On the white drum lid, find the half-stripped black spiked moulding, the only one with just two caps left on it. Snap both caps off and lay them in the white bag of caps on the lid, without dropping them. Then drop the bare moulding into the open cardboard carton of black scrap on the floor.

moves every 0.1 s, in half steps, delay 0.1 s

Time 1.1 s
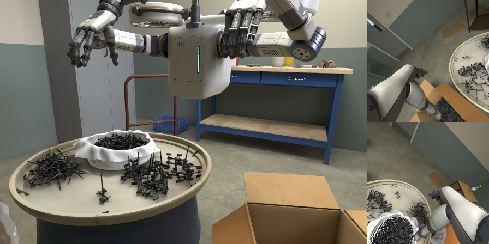C515 R445502417500600500453500412096t515488623i521606624m504606625r487607622l472604602e418479490 L531496391500600500547500588096t515512623i521394624m504394625r487393622l472396602e593488435

hold
Lm500502500
Li498500500m500519499r500511501l500502501
Li496500500m500544485r500542494l502524507
Li495500500m501556462r502564467l506554496
Lm502542456r503552448l507562468
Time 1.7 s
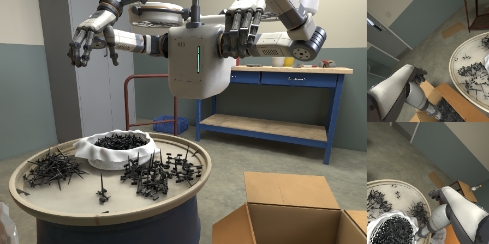C515 R445502417500600500453500412096t515488623i521606624m504606625r487607622l472604602e418479490 L531496391500600500547500588081t515512623i517394624m504438610r488435615l474421609e593488435

Li498500500m502519468r502525453l504539454
Ll501512464
Lm501502493l500499483
Lm500500495r500499497l501500495
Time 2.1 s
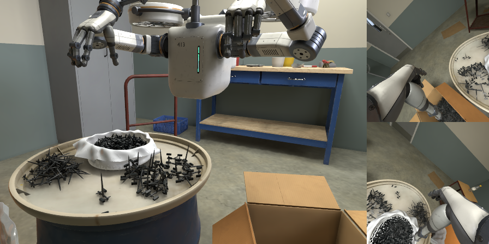C515 R445502417500600500453500412096t515488623i521606624m504606625r487607622l472604602e418479490 L531496391500600500547500588072t515512623i516395624m506457578r490460568l478461563e593488435

Rm500498500 Lr500500498l501501497
Ri498500500m500481499r500489501l500498501 Lr500500499l501500498
Ri496500500m500456485r500458494l502476507
Ri495500500m502444462r502436467l506446496
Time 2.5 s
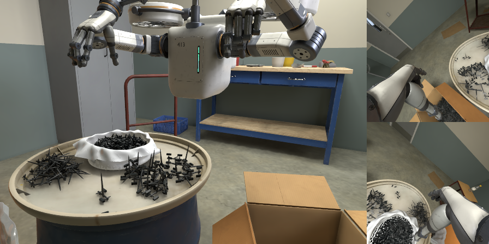C515 R445502417500600500453500412096t515488623i520606624m504595625r487600622l472603603e418479490 L531496391500600500547500588072t515512623i516395624m506456574r490460566l479461560e593488435

Rm502457456r503448447l507438468
Ri498500500m502481468r502475456l504461454
Rl502488462
Rm500499494
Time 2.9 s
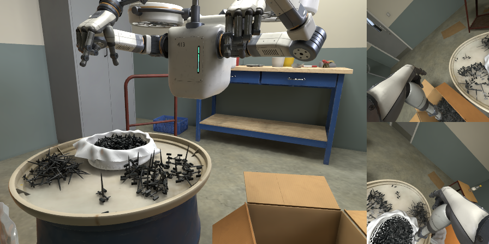C515 R445502417500600500453500412072t515488623i516605624m506544579r490539571l478539565e418479490 L531496391500600500547500588072t515512623i516395624m506456574r490460566l479461560e593488435

Rt500501500i499499500m500500495r500501495l501500494 Lt500499500i500501500
R498502504496500498500t500511501i499489501 L490508497501500502500t500488501i500511501
R494506512488498494500t500512501 L473522492503500505500
R491512519483496490500t500515501i500485501 L457536488505500507500t500485501i500515501
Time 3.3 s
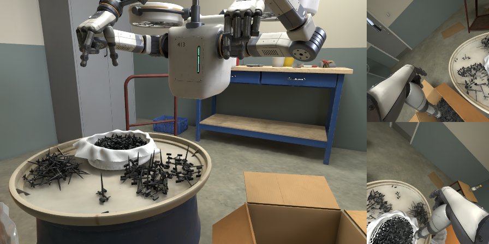C515 R445502417501600497453498412062t515494624i515598625m506544575r490540567l479539560e418480491 L529497391498600501547500588062t515506624i516401625m506456574r490460566l479461560e592488435

R489516523479496488500t500513500i500487500 L449544487504500509500t500487500i500514500
R489516523476496487500t500513500i500487500 L445548485505500511500t500486500i500514500
R489516523476496487500t500513500i500488500 L444548483505500511500t500487500i500512500
R489516525478496486500t500512500i500488500 L444548483504500509500t500488500i500513500
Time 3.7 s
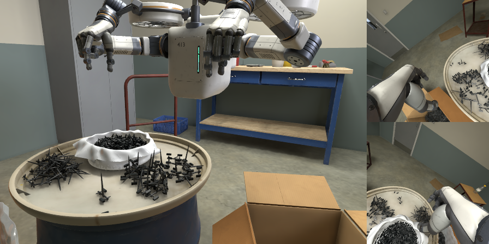C515 R443506422512597479455486412035t515512624i515581625m506544574r490540567l479539560e409488505 L516508387491599505547500588035t515487624i516420625m506456574r490460566l479461560e586494431

R489516525478496486500t500510500i500488500 L444550486504500509500t500490500i499512500
R487516524476496487500t500509500i500495500 L444550486505500511500t500491500i500511500
R489516523476496487500t500507500i500495500 L444548483505500511500t500491500i500504500
R490516524478496486500t500502500i500496500 L444548483505500511500t500492500i500505500
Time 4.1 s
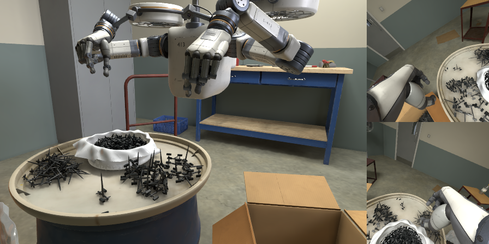C515 R441509426522590463456475414019t515523624i515571625m506543574r490540567l479539560e405495520 L504519384483598510547499588016t515476624i515433625m506456574r490460566l479461560e580500428

R487516524477496485500i500499500 L442548484505500511500t500497500
R487518524475496486500t500508498i501491498m500500499r500500498l500500499 L444548486505500511500i500502500
R489518523476496487500t500501500i500499500m501500500r500500499l500501500 L444548486504500509500t501493498i501508498m500500499r500499498l500500499
R489518523476496487500t501508498i501492498m500500499r500500498l500500499 L444548483504500509500t500499500i500501500m500501500r500499500l500501500
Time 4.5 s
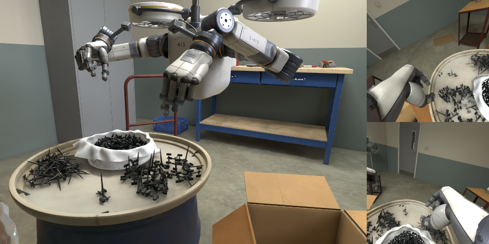C515 R439512431531581450455466417013t515527624i516566625m506543574r490540566l479539559e404498532 L493528381477596514548499588012t515472624i515435625m506456574r490460566l479461560e573504427

R489516523476496487500t500498501i500502501m500500501r500500501l500500501 L444550483505500511500t500494499i500506499m500500499r500500499l500500499
R489516523476496487500 L445548485505500511500t500491497i501509497m500500497r500500497l501500497
R489518523475496486500i499504501r500500501 L444548483505498511500t499502501i499497501m500500501r500500501l500500501
R491516521479496488500 L451542486504498509500l500500501
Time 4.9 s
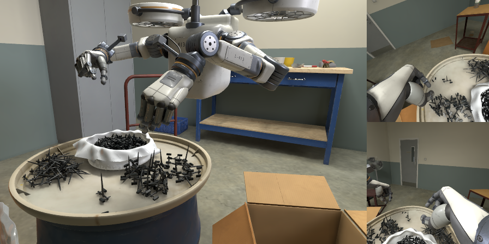C515 R436515435541566436453455424013t515527624i516566625m506543574r490540566l478539560e406498549 L479540378469593518548499588000t515464622i516444623m506457572r490460564l479461558e561511426

R494514516484496492500e511512529 L464532491502500506500i499492502m500500502r500500502
R500510510487494492500e514534520 L473524492501500504500
R498510511487496492500e519546523 L475522493
R493514515484498492500e527556528 L473526492501500502500
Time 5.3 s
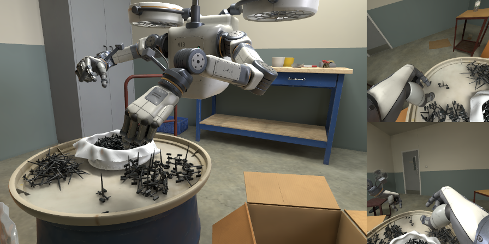C515 R436517438546557432453450427014t515526624i515567625m506543574r490540566l478539560e408501553 L472546376466592520548499588009t514471625i515436625m506457574r490460566l478461559e556513427

R491518519480498489500e534560530 L470530492
R488520521478496486500 L467532492
R486520522478496486500 L467532492
R489518520479496488500 L471530494
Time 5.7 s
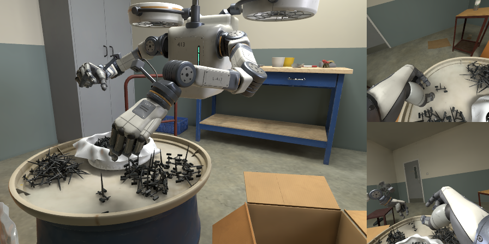C515 R433520443553540425450443435014t515526624i515567625m506543574r490540566l478539560e416516561 L465553374466592520548498588010t514471625i515436625m506457574r490460566l478461559e547514427

R493516517481498491500e524528513 L475526493
R495510511488498494500 L485516496
L493508497
hold
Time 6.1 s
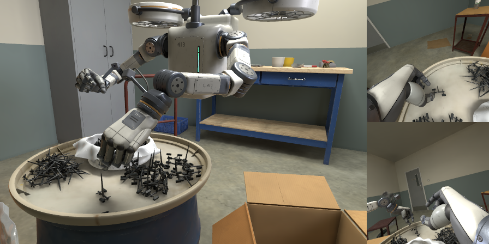C515 R432522445556530422448440439014t515526624i515567625m506543574r490540566l478539560e420519563 L461557373465592520548499588010t514471625i515436625m506457574r490460566l478461559e542515428

hold
L496504498
L492512496
L487518495501500502500
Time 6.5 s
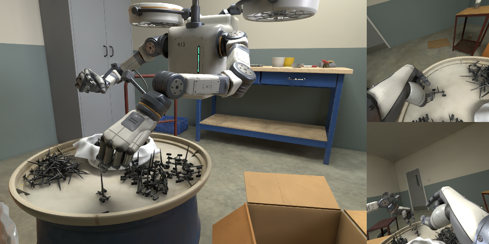C515 R432522445556530423448440439014t515526624i515567625m506543574r490540566l478539560e419519563 L460559373466592520548499588010t514471625i515436625m506457574r490460566l478461559e540515428

L484520494
L488522496
L490522500
L490522503
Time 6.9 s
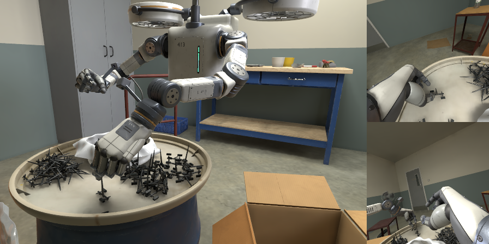C515 R432522445556530423448440439014t515526624i515567625m506543574r490540566l478539560e419519563 L458563372465591521548498588010t514471625i515436625m506457574r490460566l478461559e536515430

L491522504
L490524507
L491522504
L492518503
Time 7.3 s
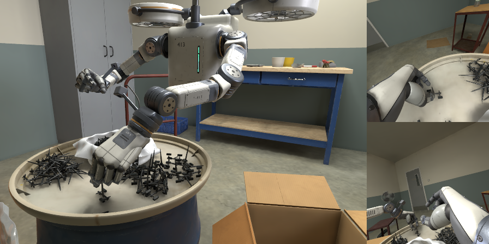C515 R432522445556530423448440439014t515526624i515567625m506543574r490540566l478539560e419519563 L456568373465591521548498588010t514471625i515436625m506457574r490460566l478461559e533516431

L494514502
L497514502
L495510503
L497506502
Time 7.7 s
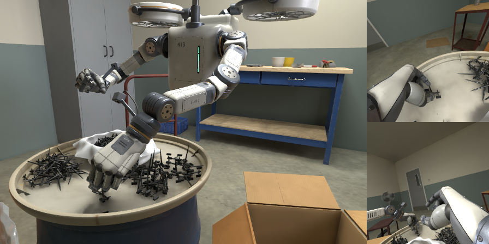C515 R432522445556530423448440439014t515526624i515567625m506543574r490540566l478539560e419519563 L454571374465591521548498588010t514471625i515436625m506457574r490460566l478461559e531517432

hold
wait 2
Lt500492499i500504500
hold
Li500504500
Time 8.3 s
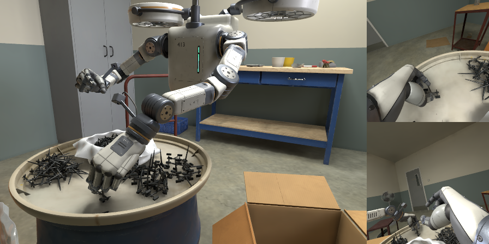C515 R432522445556530423448440439014t515526624i515567625m506543574r490540566l478539560e419519563 L454571374465591521548499588006t514468625i515438625m506457574r490460566l478461559e530517432

Lt500496500i500505500
Lt500497500
Lt500497500i500505500
Lt501496500i501505500
